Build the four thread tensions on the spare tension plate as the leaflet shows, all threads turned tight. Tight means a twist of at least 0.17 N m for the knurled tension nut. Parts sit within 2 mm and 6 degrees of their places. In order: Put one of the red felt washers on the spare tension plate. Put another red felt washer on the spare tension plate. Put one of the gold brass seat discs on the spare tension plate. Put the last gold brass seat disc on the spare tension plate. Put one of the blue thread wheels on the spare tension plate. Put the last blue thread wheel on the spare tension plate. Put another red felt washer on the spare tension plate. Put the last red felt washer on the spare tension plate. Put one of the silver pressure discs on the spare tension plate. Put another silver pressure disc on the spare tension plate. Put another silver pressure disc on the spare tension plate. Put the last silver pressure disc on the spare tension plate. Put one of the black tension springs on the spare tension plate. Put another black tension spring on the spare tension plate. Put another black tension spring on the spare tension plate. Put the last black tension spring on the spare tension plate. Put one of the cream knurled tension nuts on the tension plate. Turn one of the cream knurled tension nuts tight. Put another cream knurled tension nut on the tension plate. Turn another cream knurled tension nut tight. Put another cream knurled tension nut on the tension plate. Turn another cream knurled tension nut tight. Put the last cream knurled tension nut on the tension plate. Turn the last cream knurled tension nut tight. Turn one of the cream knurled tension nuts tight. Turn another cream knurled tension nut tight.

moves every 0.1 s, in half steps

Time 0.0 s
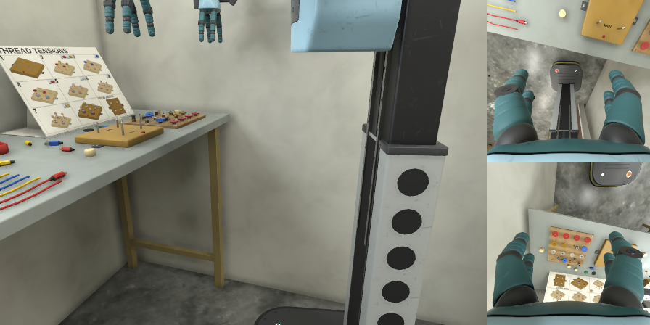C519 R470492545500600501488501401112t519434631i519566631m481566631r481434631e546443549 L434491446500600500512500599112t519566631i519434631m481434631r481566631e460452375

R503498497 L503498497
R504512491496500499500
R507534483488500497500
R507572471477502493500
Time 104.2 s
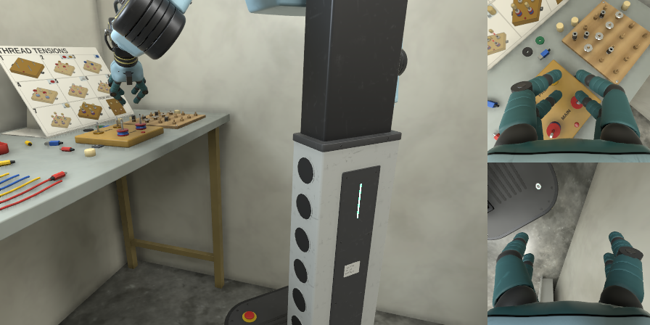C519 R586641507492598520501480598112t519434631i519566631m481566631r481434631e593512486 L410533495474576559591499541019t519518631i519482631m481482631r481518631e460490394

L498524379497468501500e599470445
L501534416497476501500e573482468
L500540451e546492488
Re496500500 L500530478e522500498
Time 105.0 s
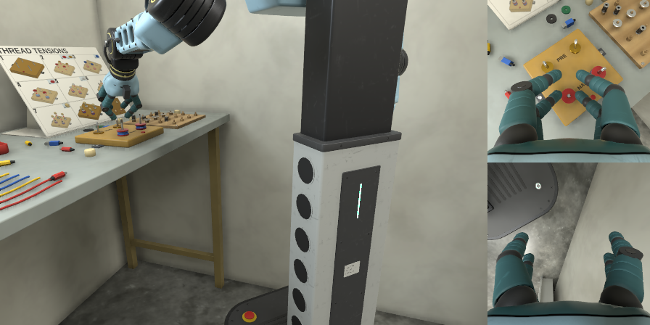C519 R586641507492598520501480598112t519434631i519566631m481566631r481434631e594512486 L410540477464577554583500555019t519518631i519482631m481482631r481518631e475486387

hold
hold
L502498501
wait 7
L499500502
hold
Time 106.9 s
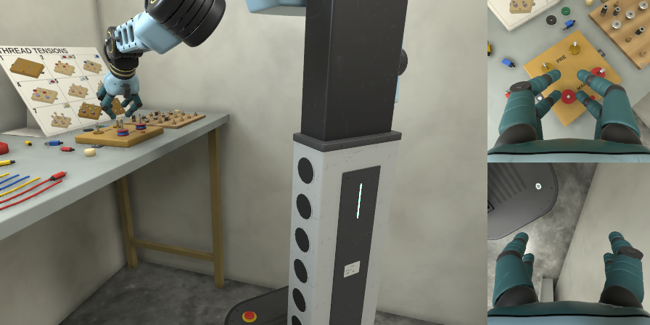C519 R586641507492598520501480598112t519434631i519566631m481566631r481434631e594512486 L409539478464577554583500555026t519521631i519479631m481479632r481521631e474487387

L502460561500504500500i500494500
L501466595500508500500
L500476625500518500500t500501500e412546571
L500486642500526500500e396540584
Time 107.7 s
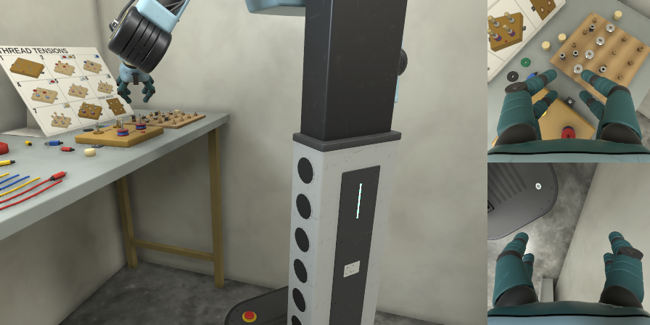C519 R586641507492598520501480598112t519434631i519566631m481566631r481434631e594512486 L410536521481577561596500529034t519525631i519475631m481475632r481525631e448498413

L502542615502536501500
L503550589502532501500
L503550557503524499500
L503546531503514499500
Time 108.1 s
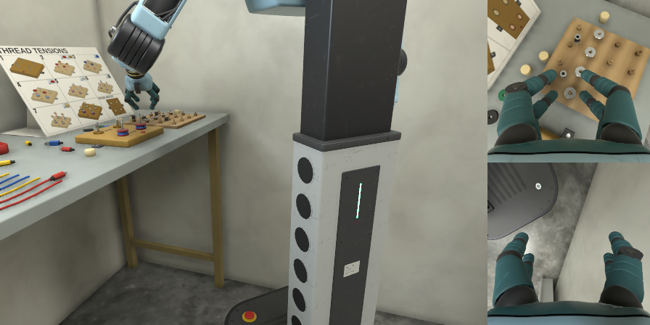C519 R586641507492598520501480598112t519434631i519566631m481566631r481434631e594512486 L410544536493577563599500511034t519525631i519475631m481475631r481525631e441499429

L502530512
hold
L503504499
hold
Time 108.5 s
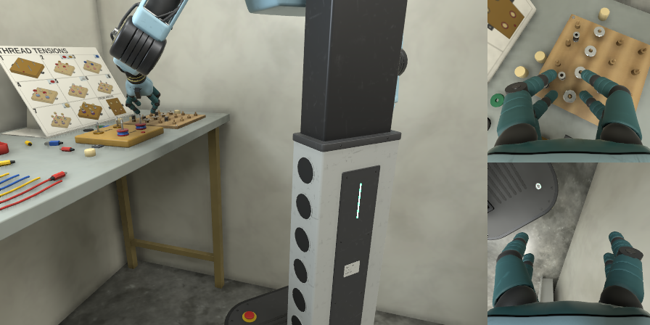C519 R586641507492598520501480598112t519434631i519566631m481566631r481434631e594512486 L411547537494577564599500510034t519525631i519475631m481475631r481525631e441500431

hold
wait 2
L503498497
hold
hold
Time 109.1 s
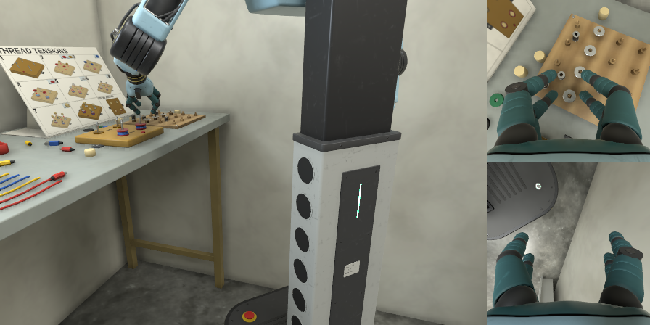C519 R586641507492598520501480598112t519434631i519566631m481566631r481434631e594512486 L411547537494576564599500510034t519525631i519475631m481475631r481525631e442500431

hold
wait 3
L503512499
L503528499
L503536497
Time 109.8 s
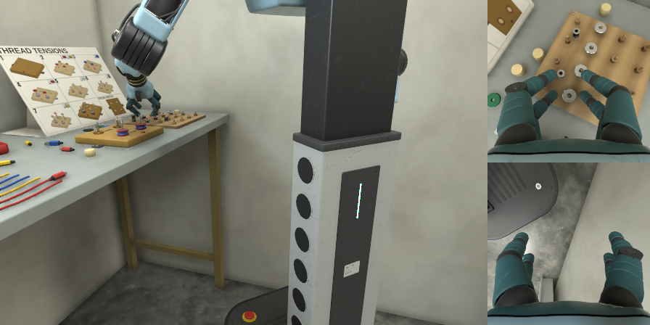C519 R586641507492598520501480598112t519434631i519566631m481566631r481434631e594512486 L411550537494577564599500510034t519525631i519475631m481475631r481525631e442500431

L503532499
L503520499
L501508498
hold
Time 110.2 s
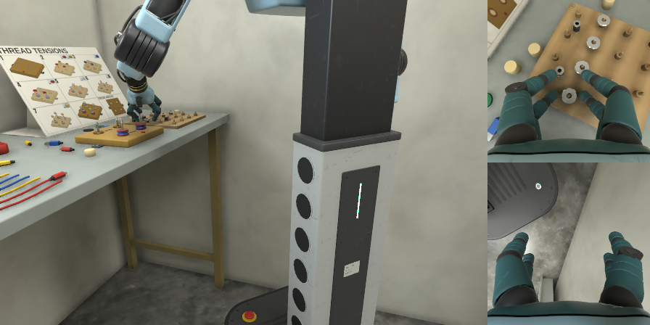C519 R586641507492598520501480598112t519434631i519566631m481566631r481434631e594512486 L411554537494576564599500510034t519525631i519475631m481475631r481525631e443501432

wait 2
Lt500495500i500505500m500506500r500495500
hold
L503500499t500495500i500505500m500506500r500495500
Lt500499500i500501500m500503499r500499500
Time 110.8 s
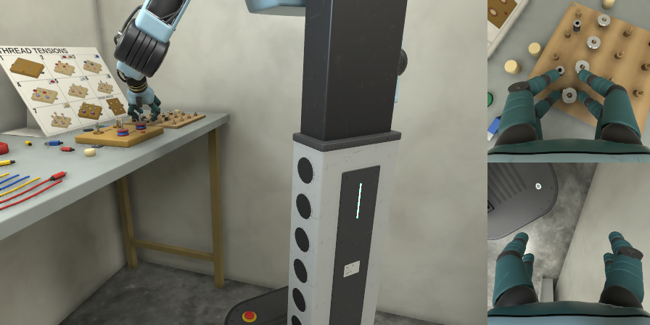C519 R586641507492598520501480598112t519434631i519566631m481566631r481434631e594512486 L411554537494576564599500510025t519520631i519479631m481480631r481521631e443501431

Lt500496499i500507498m500507498r500493498
Lt500495499i500508498m500509498r500492498
Lm500508498
hold
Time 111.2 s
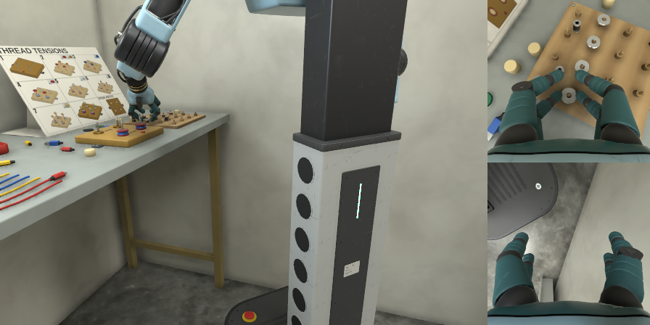C519 R586641507492598520501480598112t519434631i519566631m481566631r481434631e594512486 L411554537494576564599500510013t519516630i519486629m481482631r481519631e443501431

L500498500t500502501i500496502m500499500r500499501
L500492500t500503501i500495502
L500484500
L503468499m500501500
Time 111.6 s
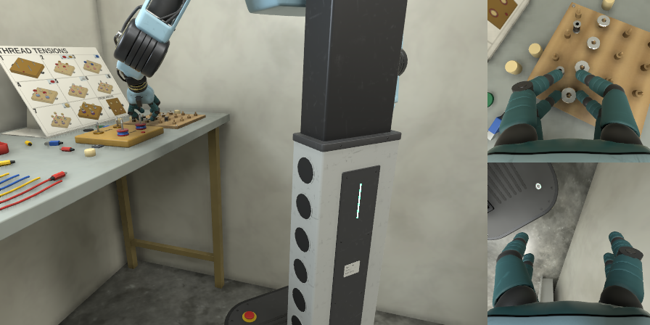C519 R586641507492598520501480598112t519434631i519566631m481566631r481434631e594512486 L411553537494577564599500510018t519518631i519483631m481481631r481519632e443501431

L502450494r500498499
L503430471500496500500r500497499
L501416442500492500500m500502500
L500422401500482500500
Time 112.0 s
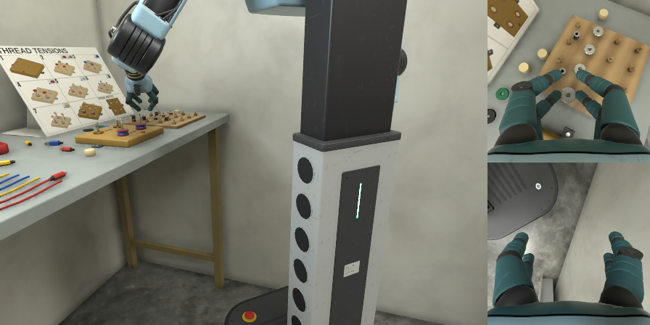C519 R586641507492598520501480598112t519434631i519566631m481566631r481434631e594512486 L411542533492577564599500512019t519518631i519482631m481480631r481519631e442499426

L502436370500474500500
L503458351500468500500m500503499
L502474344500464500500
L500490341498460499500
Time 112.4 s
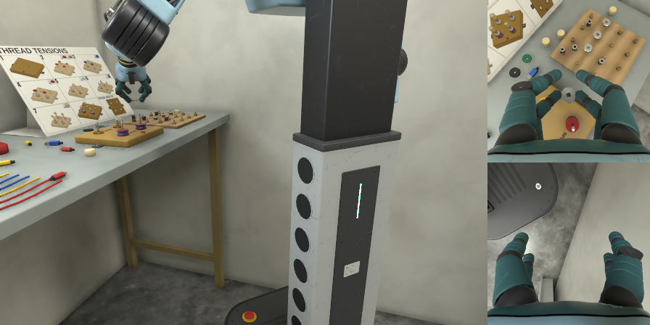C519 R586641507492598520501480598112t519434631i519566631m481566631r481434631e594512486 L411533509481576562596499529019t519518631i519482631m481481631r481519631e450494404

L500502343498460499500m500503499r500497499e615462399
L498514357497462501500e613462422
L498526379497468501500e599466445
Re503500499 L499536416497476501500m500503499e573480468
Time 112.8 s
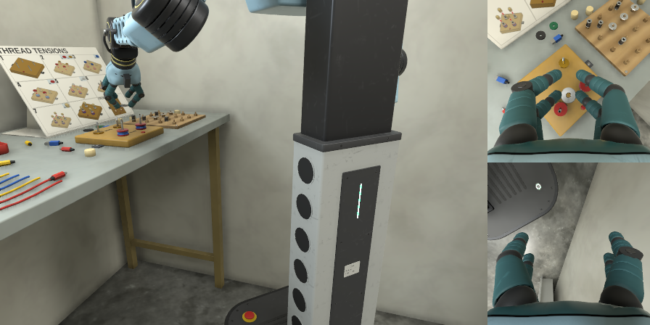C519 R586641507492598521501479598112t519434631i519566631m481566631r481434631e593512486 L410535483468576556587499550019t519518631i519482631m481481631r481518631e469488389

L498540450m500504499
L500530478500492500500
hold
L501504498
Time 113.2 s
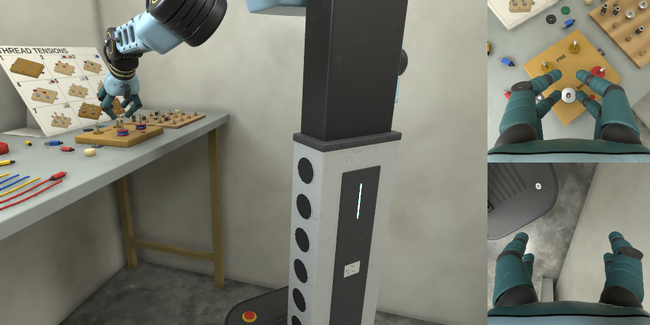C519 R586641507492598520501480598112t519434631i519566631m481566631r481434631e594512486 L410540477465576554583499555019t519518631i519482631m481481631r481519631e475487387

hold
Lm500504499
Lr500496499
Lr500496498
hold
L499500502
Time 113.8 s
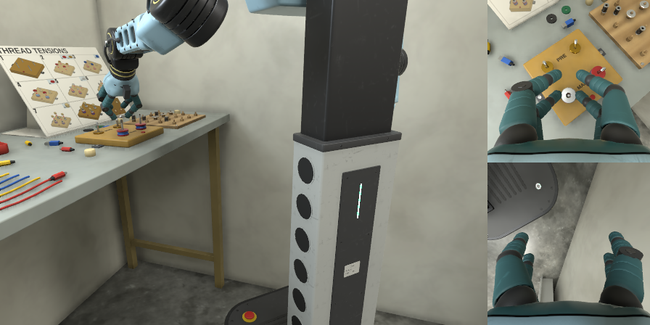C519 R586641507492598520501480598112t519434631i519566631m481566631r481434631e594512486 L410540477464576554583500556019t519518631i519482631m481481631r481518631e475487387

hold
Lm500505499r500496499
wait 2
Lm500505498
hold
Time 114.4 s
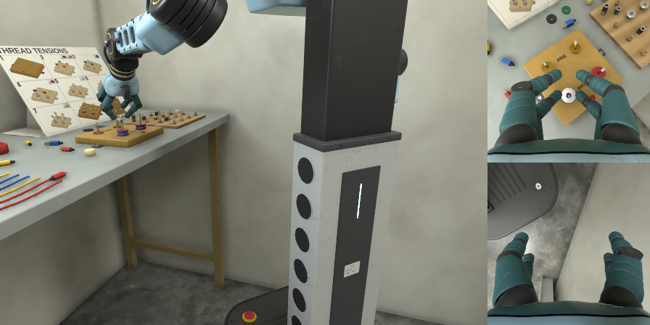C519 R586641507492598520501480598112t519434631i519566631m481566631r481434631e594512486 L409540477464576554583500556019t519518631i519482631m481482631r481519631e475487388

hold
Lr500495499
hold
L503500499
